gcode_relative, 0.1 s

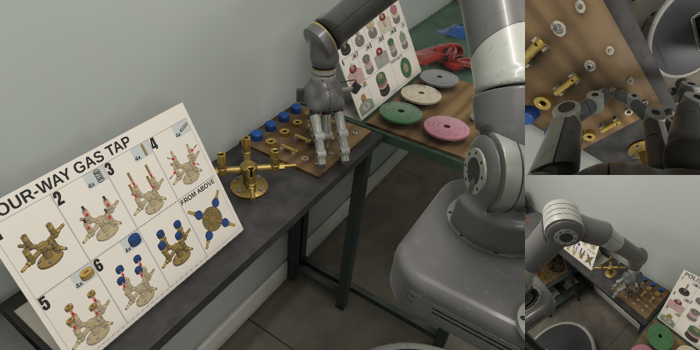R 539 -249 36, -4 4 -100, -78 63 6, 5, tips 0 -14 175, 30 109 169, 0 13 177, -30 109 169. Base. Camera 8 666 727, 49 -62 -61, -79 -62 0

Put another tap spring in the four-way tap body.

G91 G1 X0.0 Y0.0 Z6.9 A0.0 B0.0 C0.0 S0.0
M100 (index) 0.0 -2.5 1.6
M100 (ring) 0.0 -2.6 1.6
